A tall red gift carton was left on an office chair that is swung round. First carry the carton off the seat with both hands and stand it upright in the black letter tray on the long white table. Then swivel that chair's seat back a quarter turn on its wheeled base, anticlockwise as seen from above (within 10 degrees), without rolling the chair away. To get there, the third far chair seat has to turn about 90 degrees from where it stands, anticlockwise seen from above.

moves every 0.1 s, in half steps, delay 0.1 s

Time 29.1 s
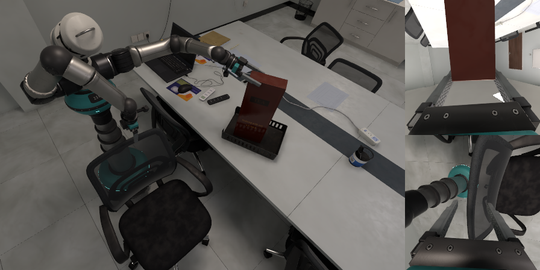C552 R427718412485598515560521423070e395606397 L581657460590528466535500593080e474655519

L445454520
L435470523
L430480527
L433486527e467528531
L442490523500500500500
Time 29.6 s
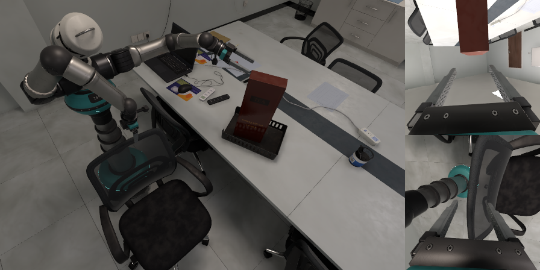C552 R427718412485598515560521423070e395606397 L565646466590528466536500593080e467658528

L454492517
L465494512
L477496508
L491498503
hold
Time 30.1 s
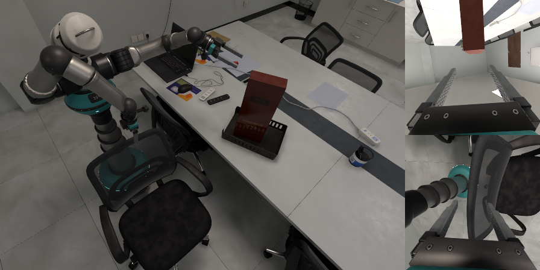C552 R427718412485598515560521423070e395606397 L554644471590528466536500593080e461663533

L500500500
hold
hold
hold
hold
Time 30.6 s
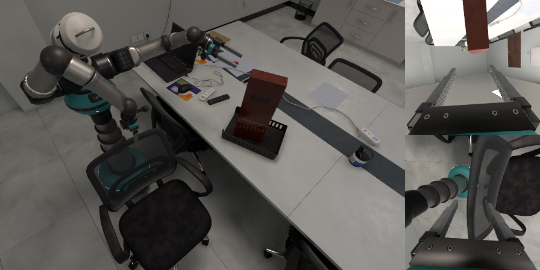C552 R427718412485598515560521423070e395606397 L553644471590528466536500593080e461663533

hold
hold
R500502500
R500508500
R499518502e508512491
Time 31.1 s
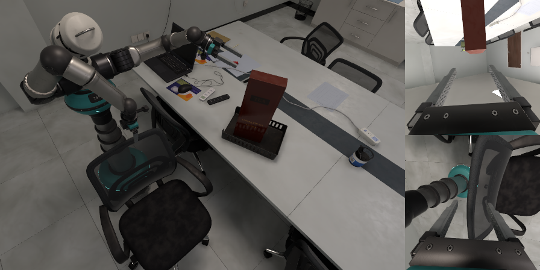C552 R427718412485598515560521423070e395606397 L553644471590528466536500593080e461663533

R498530506e515522486
R497542508e520530485
R496548509500502500500e523534484
R494548508e522534486
R495540507e518530488
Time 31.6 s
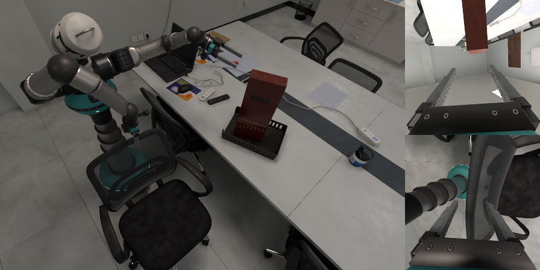C552 R427727414485598515560521422070e400613394 L553644471590528466536500593080e461663533

R497532505500500500460e514526487
R498522503500500500460e508520488
R498514503498500499460e504512491
R499506502498500499460
R497502501500500500460
